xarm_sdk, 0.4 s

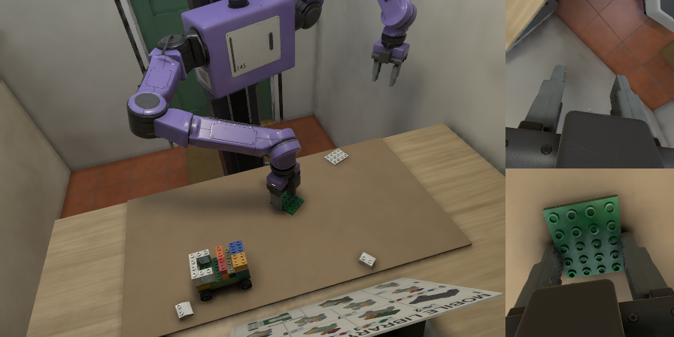R 506 -167 23, 0 0 -100, 33 -94 0, 63. L 396 328 175, 0 0 -100, -95 -30 0, 48. Base. Camera 989 -496 754, -63 31 -71, 53 84 -10
right.set_servo_cartesian([506.4, -167.0, 23.4, -179.9, 0.2, 19.2])
right.set_gripper_position(568)
left.set_servo_cartesian([396.0, 327.9, 175.4, 179.9, 0.1, -72.3])
left.set_gripper_position(438)
base.move(0.0, 0.0, 0.0)

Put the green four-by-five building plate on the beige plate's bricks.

right.set_servo_cartesian([508.7, -171.9, 61.7, -179.8, 0.2, 16.2])
right.set_gripper_position(477)
left.set_servo_cartesian([396.0, 328.0, 175.4, 179.9, 0.1, -72.3])
